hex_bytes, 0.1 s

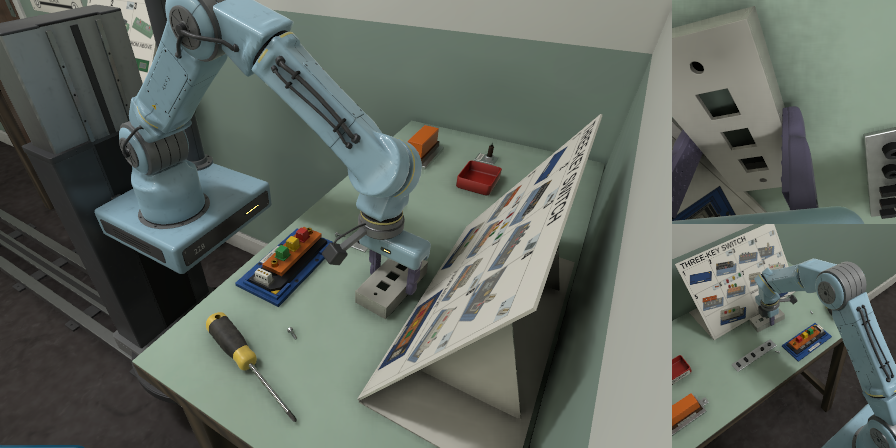R 60 489 517, 0 100 0, -78 0 63, 57. Camera 513, -1 61 80, 100 2 0

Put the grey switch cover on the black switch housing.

80080C78D800800800480
